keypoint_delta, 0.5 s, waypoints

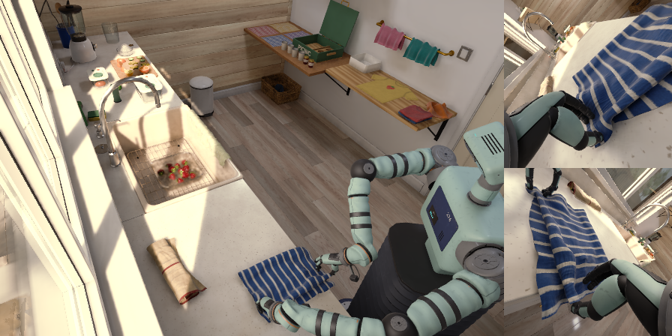R 344 1133 681, 0 100 0, -90 0 44, 35, tips 13 16 105, 18 64 106, 3 62 105. L 116 1139 514, 0 100 0, 65 0 -76, 25, tips 13 -20 105, 18 -57 106, 3 -58 105. Base. Camera 2063, 4 67 74, 100 -6 0

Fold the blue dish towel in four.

R501500498510500496491500505t500495500i500505499m500506500 L503500496507501493494501508t500504500i500494499m501495500 B500500500
